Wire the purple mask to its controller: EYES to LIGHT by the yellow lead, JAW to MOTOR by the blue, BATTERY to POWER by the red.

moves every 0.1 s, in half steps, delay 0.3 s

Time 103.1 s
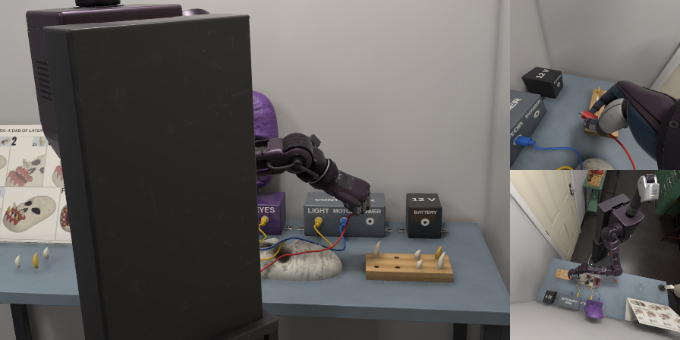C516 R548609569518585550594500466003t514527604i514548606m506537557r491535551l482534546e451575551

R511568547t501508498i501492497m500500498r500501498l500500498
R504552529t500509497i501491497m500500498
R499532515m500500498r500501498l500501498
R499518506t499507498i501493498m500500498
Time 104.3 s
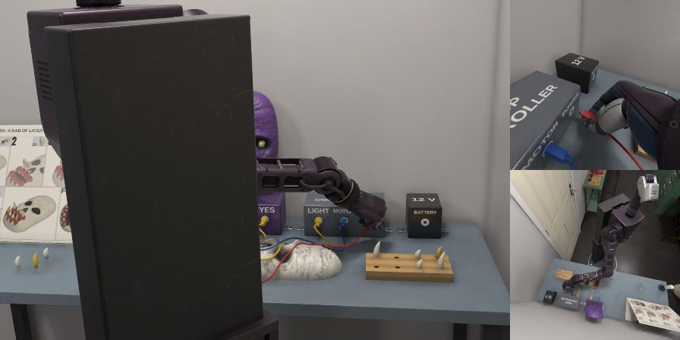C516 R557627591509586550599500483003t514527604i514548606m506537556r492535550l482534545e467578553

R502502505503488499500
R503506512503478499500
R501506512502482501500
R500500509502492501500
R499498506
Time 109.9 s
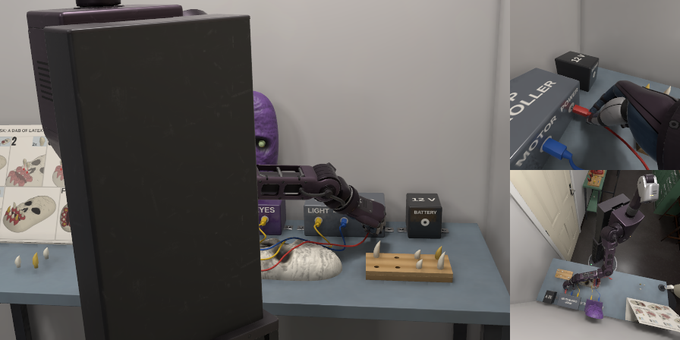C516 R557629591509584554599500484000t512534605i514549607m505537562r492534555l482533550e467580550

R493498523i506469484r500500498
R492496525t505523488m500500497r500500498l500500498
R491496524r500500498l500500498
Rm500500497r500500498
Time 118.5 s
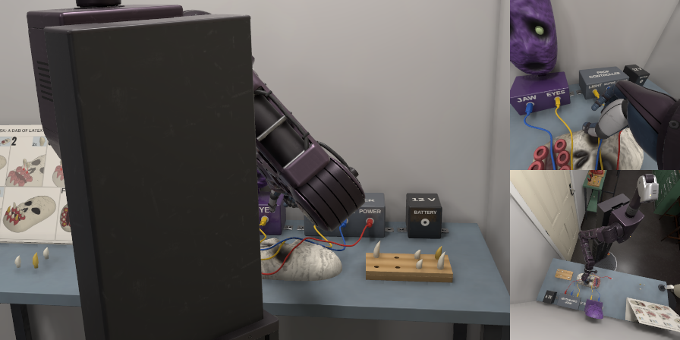C516 R504608575464584541575500566014t512520604i513558605m506537563r492534555l482533550e522569477

R389522476500450500500e520498536
R394540476500456500500
R404560479499464502500
R427562485499478502500
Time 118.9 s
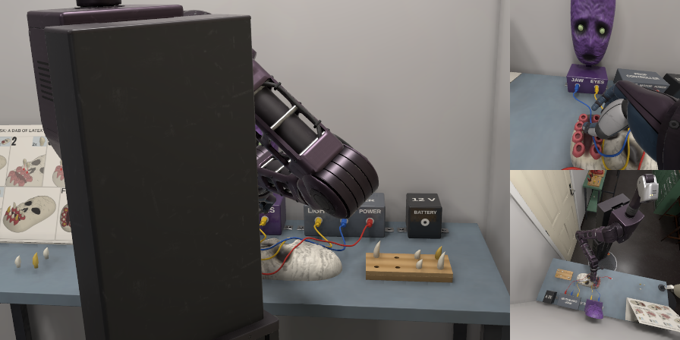C516 R482610570452584524545500589014t512520604i513558605m506537563r492534555l482533550e527565479

R454554489500490500500
R475538492
R484522497
R492510498
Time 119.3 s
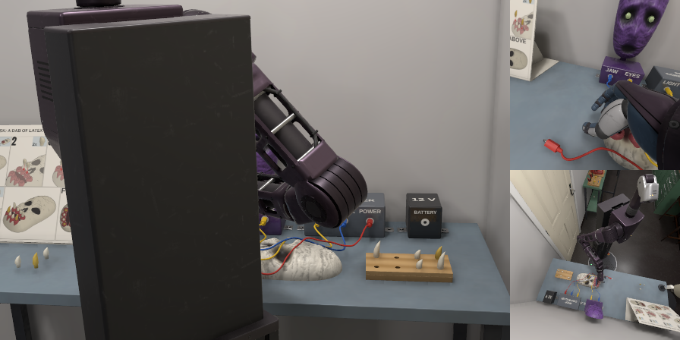C516 R465621566447584514525500597014t512520604i513558605m506537563r492534555l482533550e524571484

hold
hold
hold
hold
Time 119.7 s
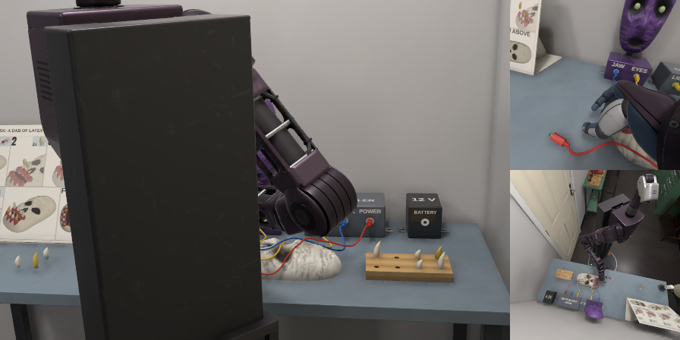C516 R463626565447584513525500597014t512520604i513558605m506537563r492534555l482533550e520574483

R497500501
R496500503
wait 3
R480506491500504500500
R464512478500506500500
R447518468500510500500e444522465
R441524465500514500500e442520468
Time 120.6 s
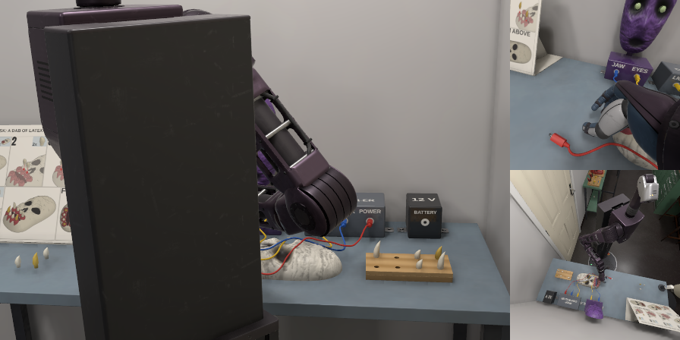C516 R462626565447584514525500597014t512520604i513558605m506537563r492534555l482533550e518575483

R451532477e459518485
R470538488500504500500e480514504
R486534498e494510513
R495526502e500506513
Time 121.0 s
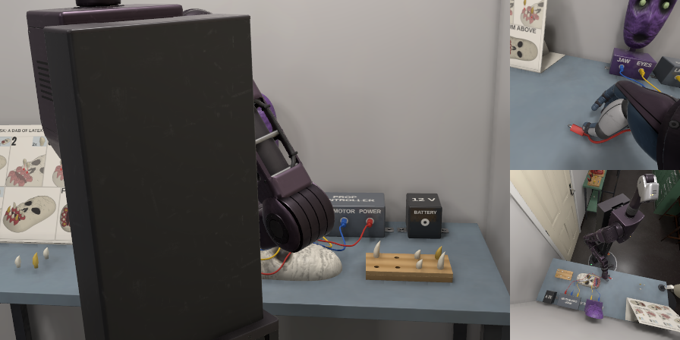C516 R453629560448584517531500595014t512520604i513558605m506537563r492534555l482533550e509578477

R497516501e506502512
R498508499e506500510
R498504499e506500507
hold
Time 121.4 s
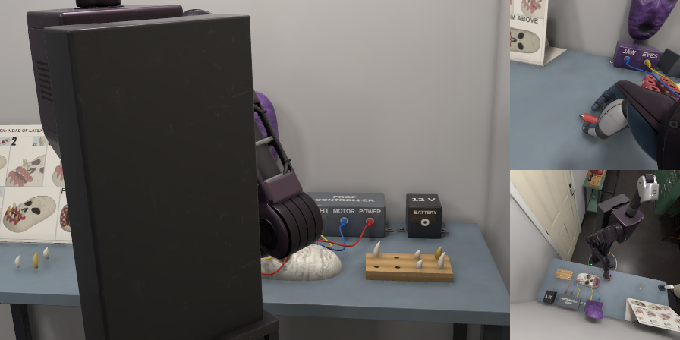C516 R449636558448584518533500594014t512520604i513558605m506537563r492534555l482533550e506581479

hold
Rt500504500i500496500
hold
hold
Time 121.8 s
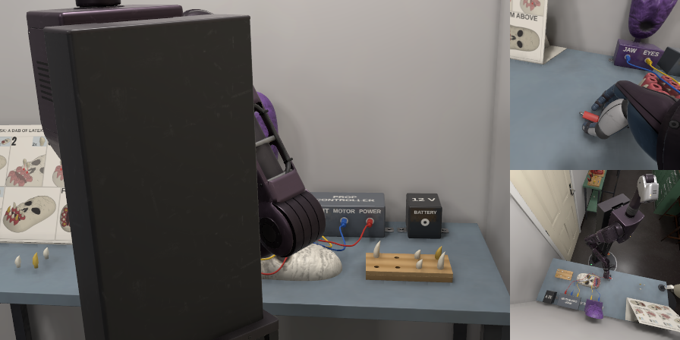C516 R450637558448584518533500594014t513521604i513558605m506537563r492534555l482533550e507581480

Rt499504500i500496500
Rt499504500
Ri500496500
Rt499504500i500496500
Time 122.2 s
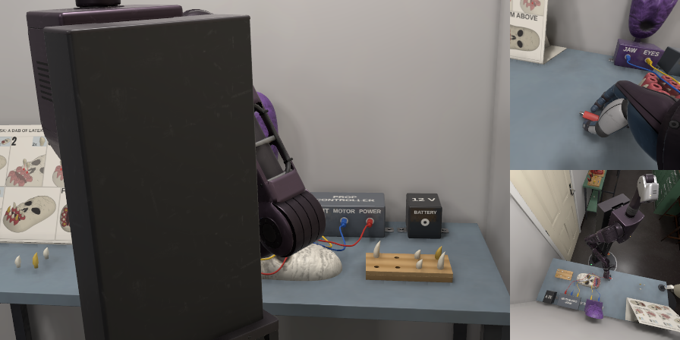C516 R449637558448584518533500594009t514523604i513555605m506537563r492534555l482533550e507581480

Rt499505500i501496500
Rt499505500i500499500
Rt499504499i500497499m500500499
Rt499508497i501492497m500500497r500500498l500500498
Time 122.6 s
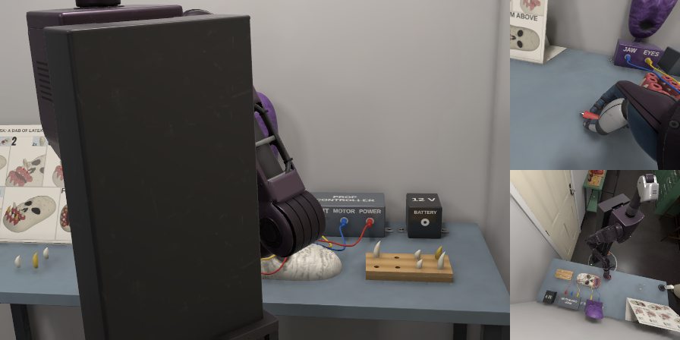C516 R449637558448584518533500594004t514527605i513550606m506537563r492534555l482533550e507581480

Rt500509497i502490497l501500498
Rt500510497i502490497m500500497r500500497
Rt499507498i501493498m500500497l501501498
Rt499506498i500495498r500500498l500500498
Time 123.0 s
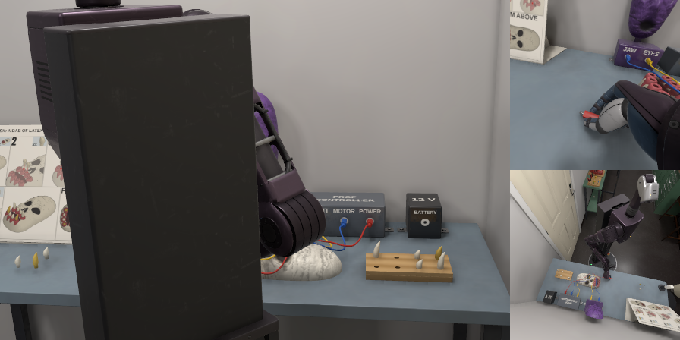C516 R449637558448584518533500594003t514528605i513550605m506537560r492534554l482533549e507581480

Rt499505499i500495499m500500497r500500498l500500498
Rr500501499l500501499
Rm500500499l500501499
R497490501t499506498i501494498
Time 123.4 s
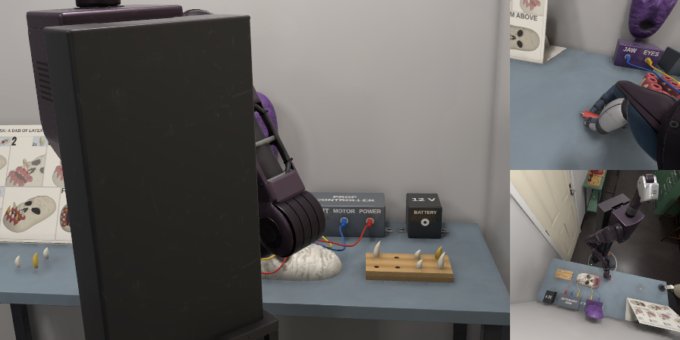C516 R449637558448584518533500594003t514528605i513550605m506537558r492534551l482533547e507581480

R497472501t499507498i501493498r499501499e520492509
R499440502t500505498i501495498e532486513
R504406502e541480513
R521392503e551470513
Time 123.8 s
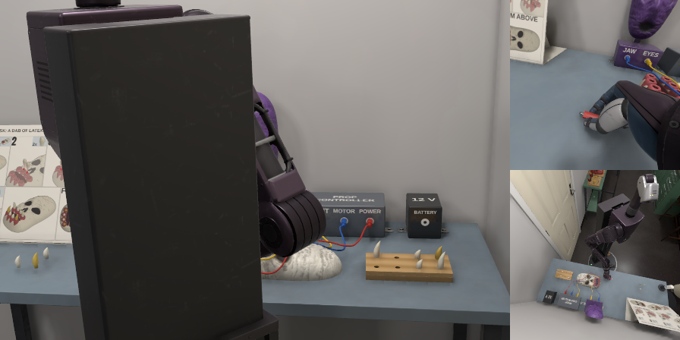C516 R449634558448584518533500594003t513528605i513549606m506537556r492535550l482534546e509580480

R548398507t501506498i501494498e569456517
R575418509t501507498i501493498e585434516
R598440513t501508498i501492498m500500499e594412511
R609460516500502500500r500500499l500500499e587396504
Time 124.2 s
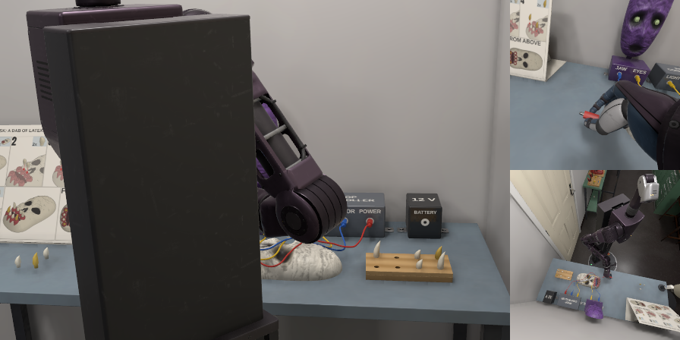C516 R453616559449584518533500594003t513528604i513550605m506537556r491535550l482534545e516576482

R616474517500506500500t501509498i502491497m500500498r500501498l500501498
R618482516500512500500m500500498e530424459
R618486516501524498500r500501498e487472430
R619490514501536498500m500500498l500500499e466500426
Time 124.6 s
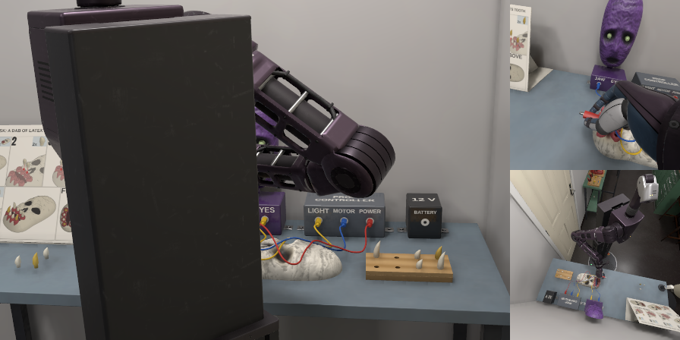C516 R474605561448584518534500594002t514528604i513550606m506537555r491535549l482534545e534559485

R617494514499544497500e456520439
R617498515499548497500e443546453
R617500515499552497500e444554469
R616504513498556499500
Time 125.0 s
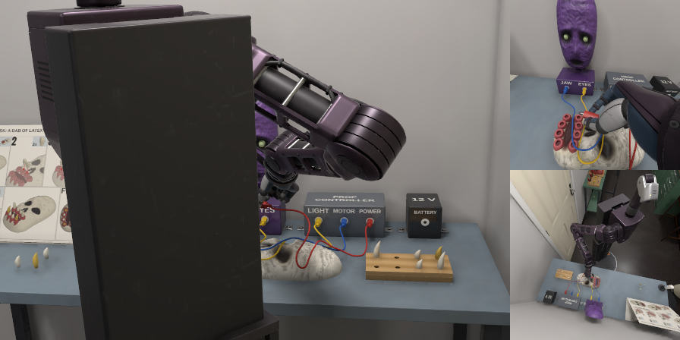C516 R500602565453584527551501586002t514528605i514549606m506537553r491536547l481535543e535549474

R613504514498558499500
R610506515499556497500
R609506516497556496500
R609508516497558496500e495542548
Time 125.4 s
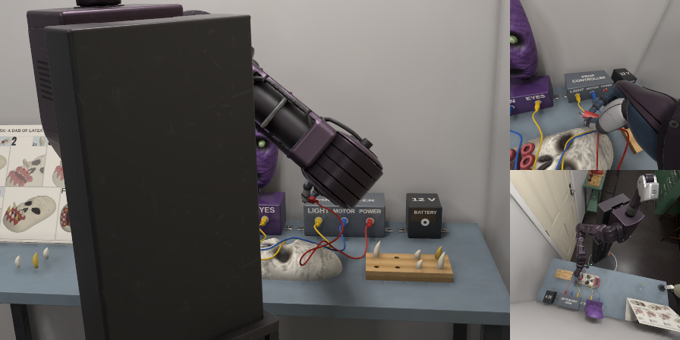C516 R525602568466584542579501562002t514528605i514549606m506537552r491536547l481535543e526557468

R610508519498558499500e501536558
R612512520498554499500e505532569
R613516523497552496500e508528577
R611524526497546496500e512522583
